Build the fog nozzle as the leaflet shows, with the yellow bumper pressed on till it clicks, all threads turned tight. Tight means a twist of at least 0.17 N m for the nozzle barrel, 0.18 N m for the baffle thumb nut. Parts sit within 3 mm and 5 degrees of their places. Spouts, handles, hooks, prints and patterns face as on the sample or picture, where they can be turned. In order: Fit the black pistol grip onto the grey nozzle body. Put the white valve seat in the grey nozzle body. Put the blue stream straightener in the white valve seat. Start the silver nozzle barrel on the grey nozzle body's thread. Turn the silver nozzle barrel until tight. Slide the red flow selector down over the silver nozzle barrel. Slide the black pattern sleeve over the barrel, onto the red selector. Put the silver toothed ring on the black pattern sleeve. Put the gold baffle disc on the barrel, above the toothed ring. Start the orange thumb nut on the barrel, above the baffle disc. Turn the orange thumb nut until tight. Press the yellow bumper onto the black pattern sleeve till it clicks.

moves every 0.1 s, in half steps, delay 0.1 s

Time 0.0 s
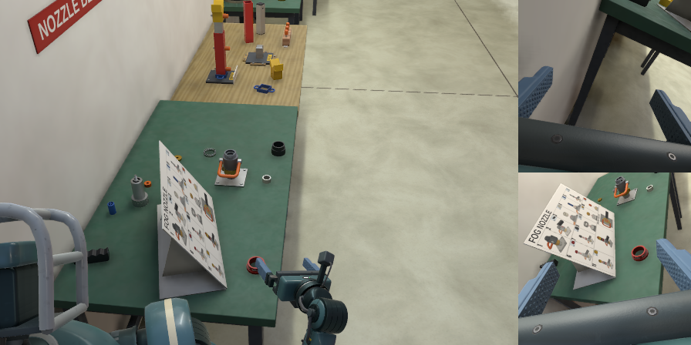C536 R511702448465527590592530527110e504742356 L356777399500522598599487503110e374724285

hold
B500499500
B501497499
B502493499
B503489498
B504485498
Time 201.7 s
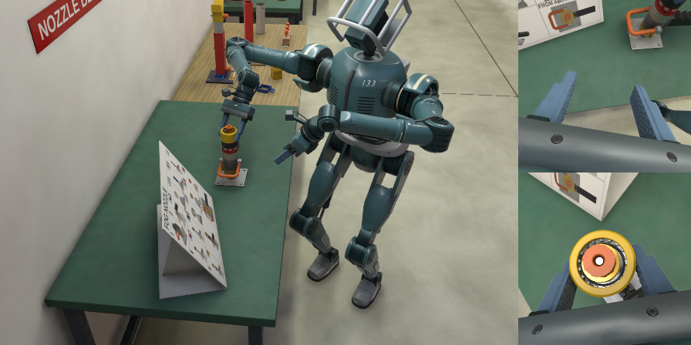C536 R469725618466577446415500553059e475686721 L515707563442577527542500591061e620676543

hold
hold
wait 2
R500480500
R500456500
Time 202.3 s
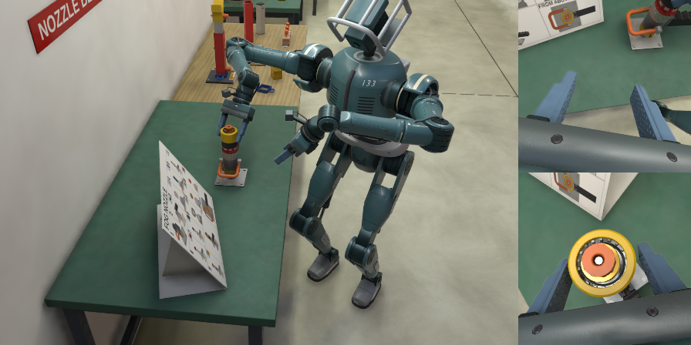C536 R469726618466577446415500553072e475686721 L515707563442577527542500591061e620676543

R502430500
R504412504
R513408523
R524414541e513482523
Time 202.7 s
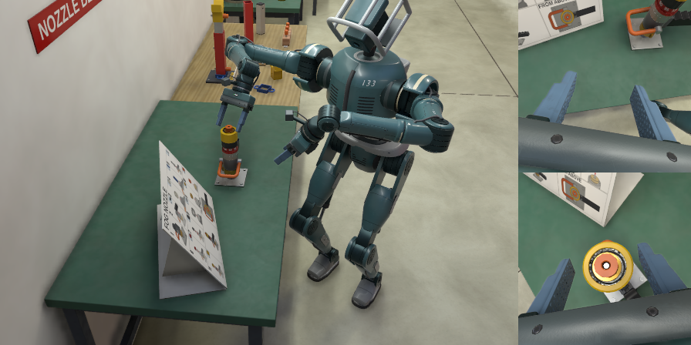C536 R470713618466577446415500553072e475683721 L515708563442577527542500591061e620676543

R537428560
R547448570
R549476578
R549500576
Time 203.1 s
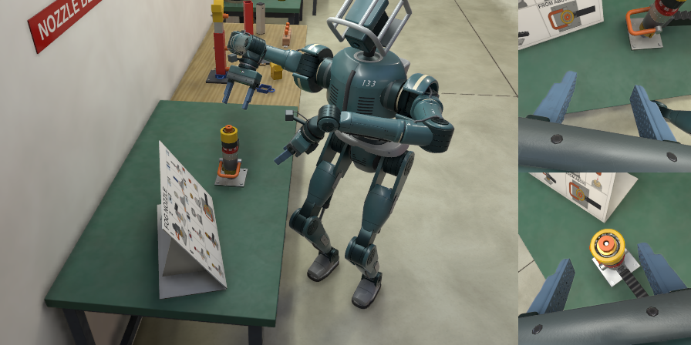C536 R477697630466577446415500553072e478682727 L515708563442576527542500591061e620677543

R539512562
R526514539
R513510519
hold
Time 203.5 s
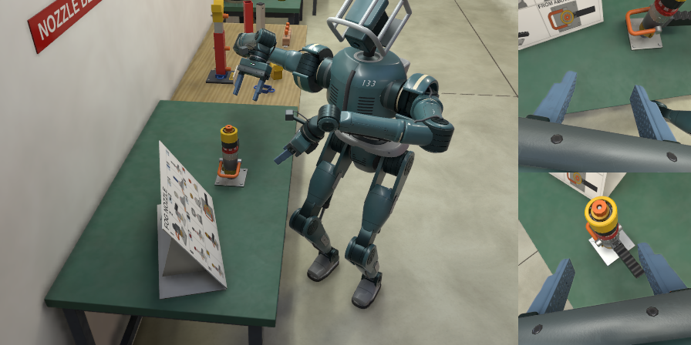C536 R485698642466577446415500553072e484688737 L515707563441576527542500591061e620677543

hold
hold
hold
hold
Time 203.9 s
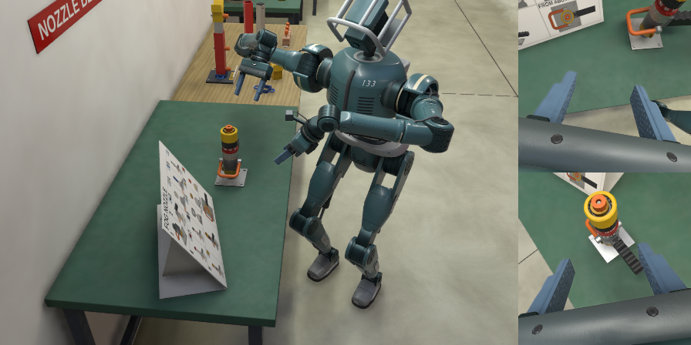C536 R486699643466577446415500553072e484689738 L515708563442577527542500591061e620677543

hold
hold
hold
hold
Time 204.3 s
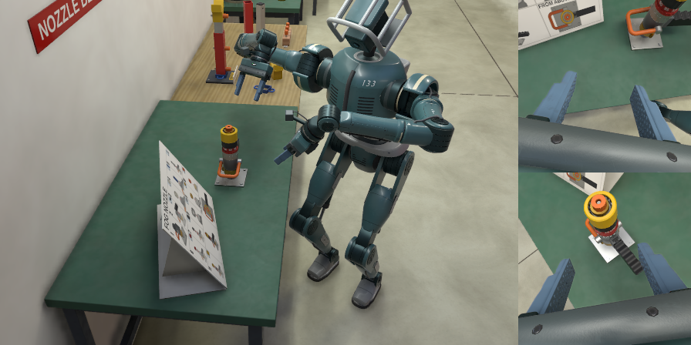C536 R486699643466577446415500553072e484689738 L515707563442577527542500591061e620677543

done
